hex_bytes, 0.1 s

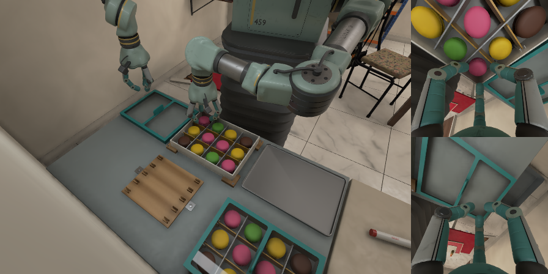R -233 433 627, 0 100 0, -80 0 60, 21, tips 0 -19 147, 16 9 146, -16 9 147. L -19 499 539, -2 100 8, -77 4 -64, 46, tips 0 30 147, 27 -15 147, -28 -15 147. Base. Camera 553, -2 75 66, 100 2 0

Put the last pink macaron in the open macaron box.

800800800800800800D928008008008008008008008008007797FC8007C37D286FAD7800800800800800800817809803800800800
